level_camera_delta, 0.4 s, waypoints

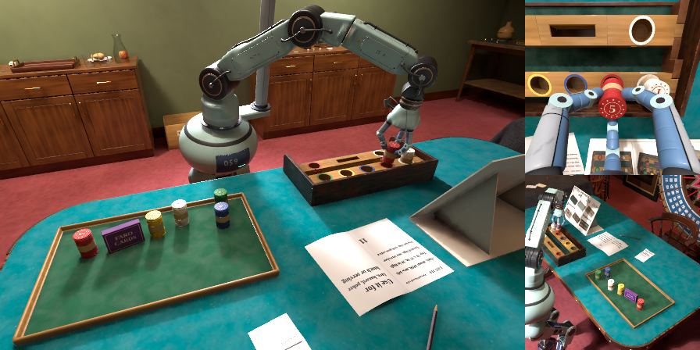R 424 432 894, -6 98 16, 98 10 -19, 32, tips 0 -23 146, 19 12 145, -22 13 146. Base. Camera 558, -1 51 86, 100 2 0

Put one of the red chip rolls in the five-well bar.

R500503500500500499485t500522488i472485482m528483483 B500500500
